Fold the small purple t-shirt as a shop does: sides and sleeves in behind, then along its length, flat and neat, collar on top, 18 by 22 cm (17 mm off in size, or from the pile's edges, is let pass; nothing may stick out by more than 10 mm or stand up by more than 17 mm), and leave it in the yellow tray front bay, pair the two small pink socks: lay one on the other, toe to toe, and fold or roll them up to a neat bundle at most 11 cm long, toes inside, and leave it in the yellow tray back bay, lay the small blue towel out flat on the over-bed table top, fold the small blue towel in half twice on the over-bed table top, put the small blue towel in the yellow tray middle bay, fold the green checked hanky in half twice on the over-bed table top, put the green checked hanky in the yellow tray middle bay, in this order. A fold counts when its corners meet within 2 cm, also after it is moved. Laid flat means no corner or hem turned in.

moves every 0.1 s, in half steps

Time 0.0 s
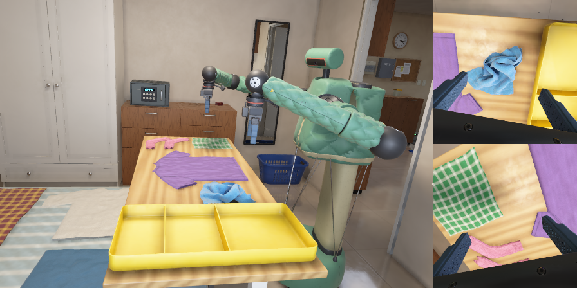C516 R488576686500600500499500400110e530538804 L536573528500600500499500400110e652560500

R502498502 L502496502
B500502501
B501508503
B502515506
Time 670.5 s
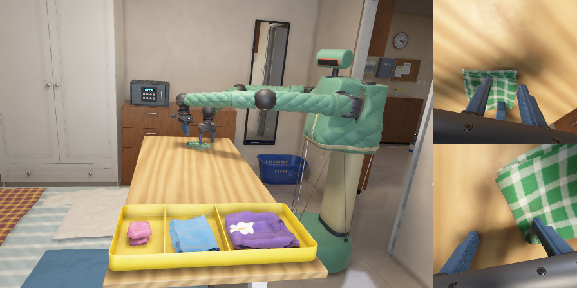C516 R489636723498600499418498442084e548557834 L457618698513599509447499585040e568546644

hold
hold
R502492500500500500460 L503498496502498500530
R502486500500500500460 L505498491502496500500
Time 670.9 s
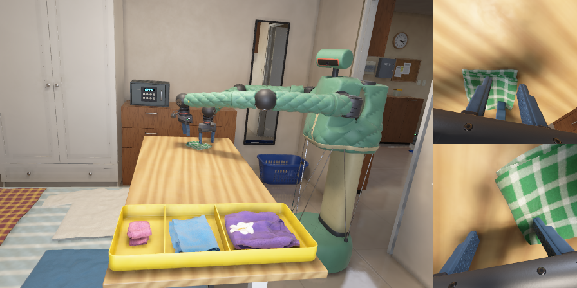C516 R488636723498600499418498442078e548557834 L457618698513599510446499584040e568546644

R502474500500500500460 L506498483502492500500
R502464498500500500473 L507498475502488502500
R496456497 L510500465502482502500
R489456491498498498500 L511500458502480502500
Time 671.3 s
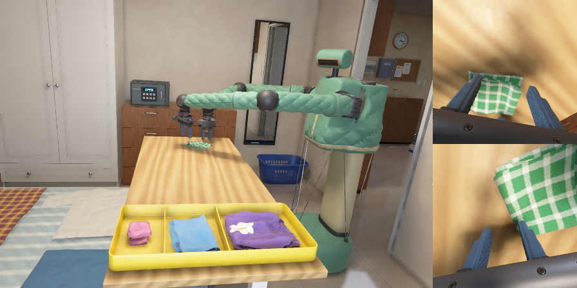C516 R487628723499600499418498442040e548554834 L459619692511599512437497578070e570547638

R472468483498496496500 L508502455504478501500
R459484477496496497500 L509502457504478500500e505516489
R452494474495496495500 L509502457504478500500
R450494474495494495500 L509500457502476502500
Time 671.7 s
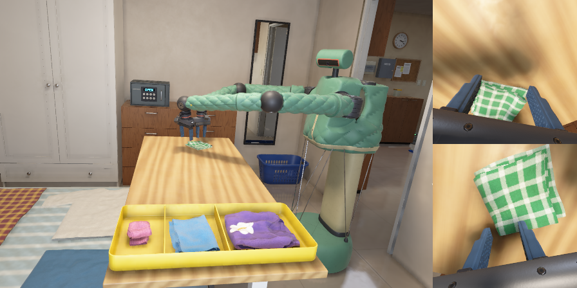C516 R478625718503600496420500439040e546554828 L460620682508598517425495566070e573547628

R452494474496494497500 L511502456502476502500
R453494476494496497500 L511500456504478501500
R453496476494496497500 L511500456504478501500e508514485
R453496476496496497500 L511500458502478504500
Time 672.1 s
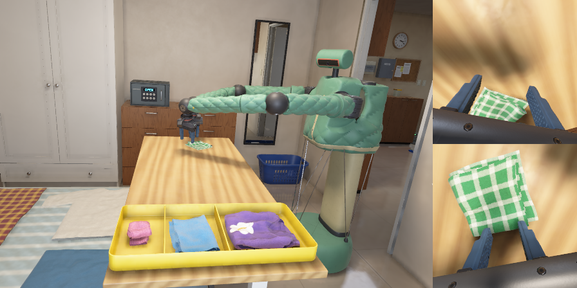C516 R467625712507599492423500436040e545557817 L461621673503598520415492552070e578547619

R459496479496496497500 L508498465502482502500
R470496484496496497500 L507500473502486502500
R481498492 L506500485500490502500
R490498497 L505496491500494500500
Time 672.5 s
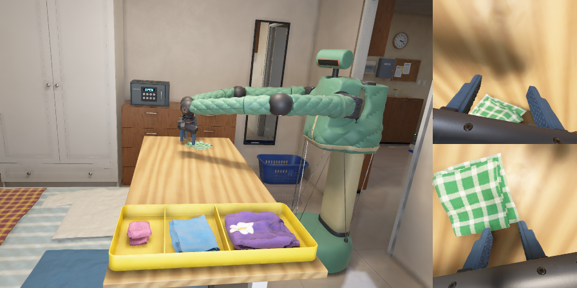C516 R460625709509599490424500435040e544558807 L462622667500598521410491543070e582547613

R496496500
hold
hold
hold
hold
